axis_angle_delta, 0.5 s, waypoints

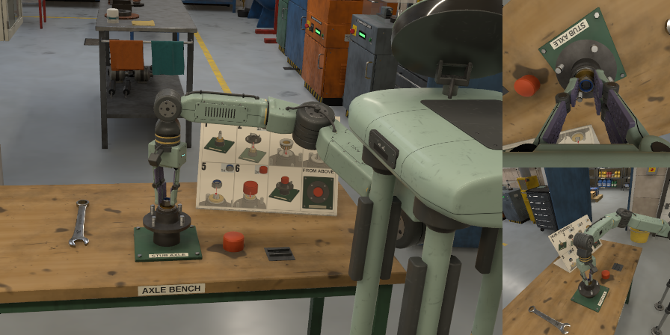R 611 498 138, 0 0 -100, 51 86 0, 23. Base. Camera -1010 632 864, 91 -20 -37, -19 -98 5

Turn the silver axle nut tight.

position: 0.1 -0.1 0.0; rotation: -0.01 0.00 -1.00 40.5; gripper: 3.8
base: 0.0 0.0 0.0
